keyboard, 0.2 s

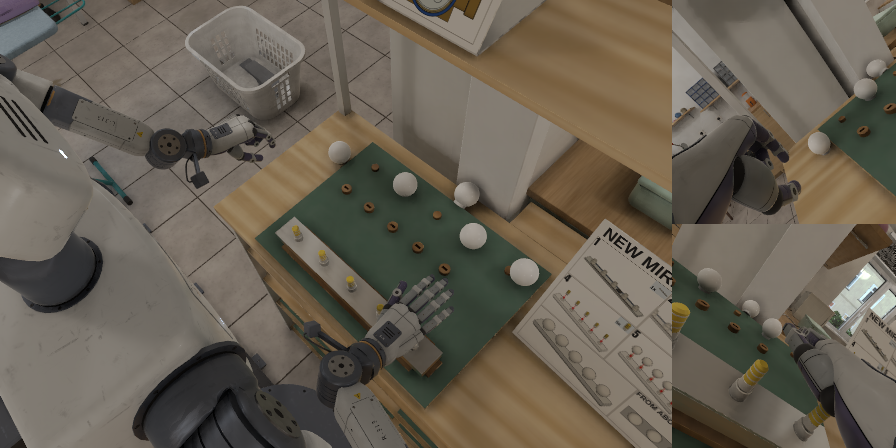R 29 970 356, 34 88 32, 64 -47 61, 30, tips 55 104 75, 27 143 97, 4 153 102, -17 145 97, -40 123 85. L -264 886 739, 40 88 24, -76 47 -45, 14, tips 15 -27 124, 15 -68 125, 6 -44 74, -10 -40 66, -21 -39 59. Base. Camera 1022, -10 85 52, 99 12 0

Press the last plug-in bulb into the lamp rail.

R> d14 f12 s15
